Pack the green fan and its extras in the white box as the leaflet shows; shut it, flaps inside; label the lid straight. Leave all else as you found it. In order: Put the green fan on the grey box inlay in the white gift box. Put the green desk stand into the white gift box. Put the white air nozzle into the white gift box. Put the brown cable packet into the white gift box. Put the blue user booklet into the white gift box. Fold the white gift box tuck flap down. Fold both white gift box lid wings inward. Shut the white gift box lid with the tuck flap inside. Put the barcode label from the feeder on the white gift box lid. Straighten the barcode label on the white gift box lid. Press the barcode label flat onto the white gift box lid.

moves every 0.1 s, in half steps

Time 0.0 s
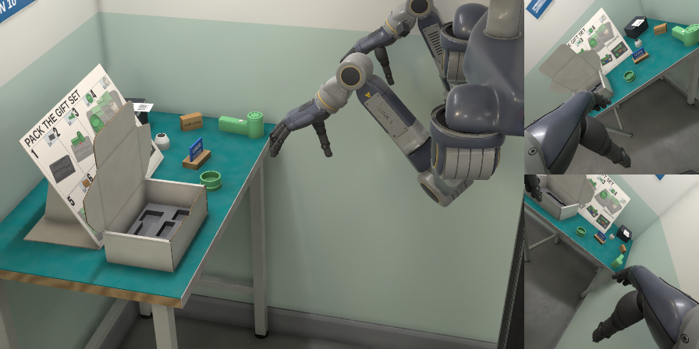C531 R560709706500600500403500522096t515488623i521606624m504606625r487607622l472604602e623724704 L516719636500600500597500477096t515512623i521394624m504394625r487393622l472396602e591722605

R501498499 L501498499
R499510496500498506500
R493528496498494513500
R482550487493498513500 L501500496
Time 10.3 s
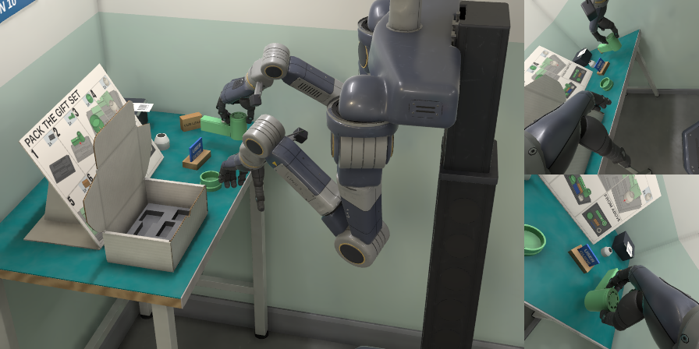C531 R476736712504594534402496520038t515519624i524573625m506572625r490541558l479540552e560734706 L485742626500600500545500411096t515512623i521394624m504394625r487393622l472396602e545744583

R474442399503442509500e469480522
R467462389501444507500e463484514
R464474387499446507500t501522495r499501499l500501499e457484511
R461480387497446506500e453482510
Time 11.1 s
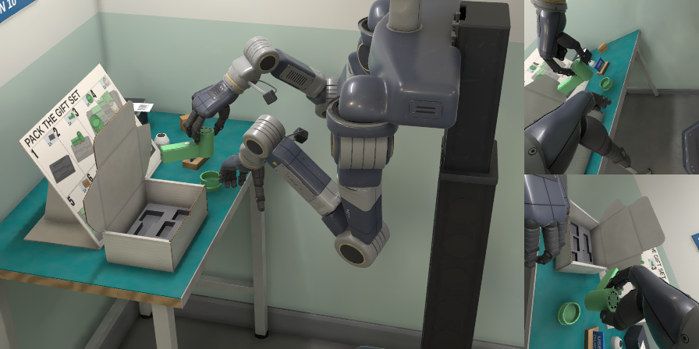C531 R457725664472594521422491438038t514519624i524572625m506572625r490542556l478542551e537724712 L486742626500600500545500411096t515512623i521394624m504394625r487393622l472396602e545744583

R427496406501436493500
R423496410504434493500
R420498413506436497500
R423518416506440500500
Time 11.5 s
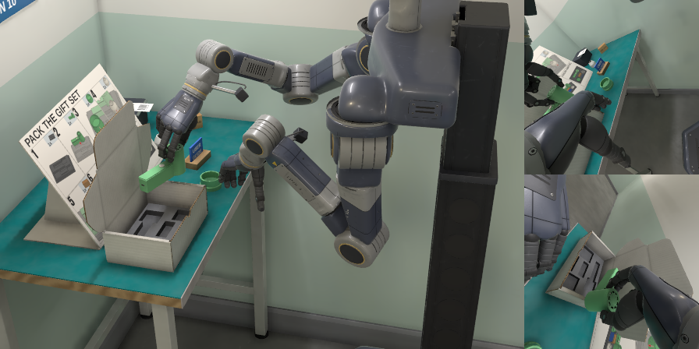C531 R440724644470595511461498408038t514519624i524572625m506572625r490542556l478542551e516711706 L485742626500600500545500411096t515512623i521394624m504394625r487393622l472396602e545744583

R430542426504446501500
R452566449503462503500
R473578473501478504500
R489564489500490503500e502518484
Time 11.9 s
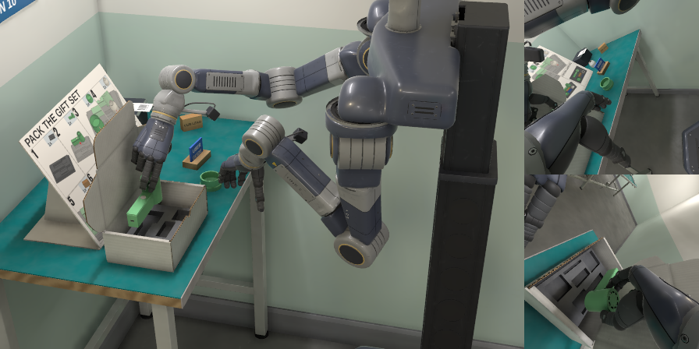C531 R429737631467594504490500400038t514519624i524572625m506572625r490542556l478542551e507710695 L485742626500600500545500411096t515512623i521394624m504394625r487393622l472396602e545744583

R497540497e504510496
R501520501t503522495r500501500
R501512501500500500500
R501508499
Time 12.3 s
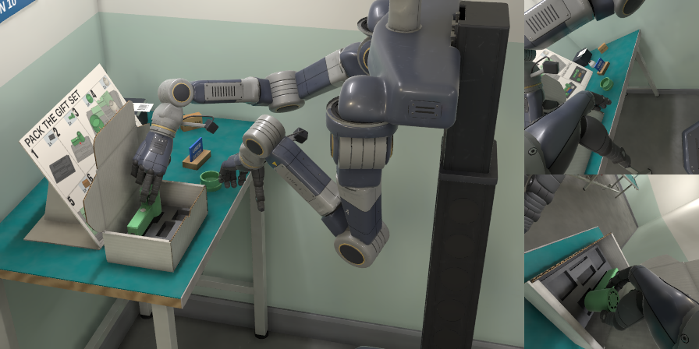C531 R428743631467594503491500400038t515519624i524573625m506572625r490543556l478542551e508711695 L485742626500600500545500411096t515512623i521394624m504394625r487393622l472396602e545744583

hold
R503500500
hold
hold
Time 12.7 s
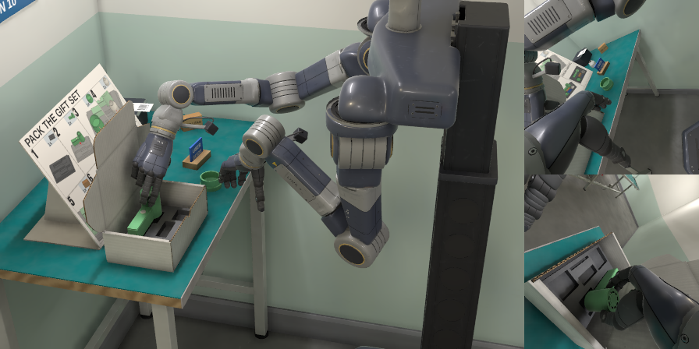C531 R428744631467594503491500400038t515519624i524573625m506572625r490543556l478542551e508712695 L485742626500600500545500411096t515512623i521394624m504394625r487393622l472396602e545744583

R501498499
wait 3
R501500499
R499504499
R499506499
R500506500
